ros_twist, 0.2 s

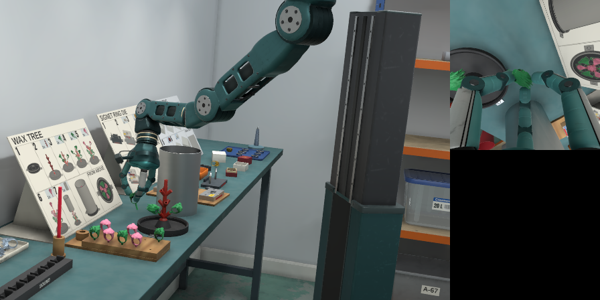R 408 -390 87, 14 -18 -97, 5 -98 19, 23, tips 0 -25 152, 18 10 153, -12 7 152. Base. Camera 567 1388 570, -22 -96 -19, -97 21 8

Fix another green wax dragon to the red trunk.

twist: {linear: {x: -0.099, y: -0.015, z: 0.011}, angular: {x: 0.28, y: 0.40, z: -1.39}}
gripper: {position: 0.008}
thumb: {thumb_x: 0.000, thumb_y: 0.000, thumb_z: 0.000}
index: {index_x: 0.000, index_y: 0.000, index_z: 0.000}
middle: {middle_x: 0.000, middle_y: 0.000, middle_z: 0.000}
cmd_vel: {linear: {x: 0.000, y: 0.000}, angular: {z: 0.00}}
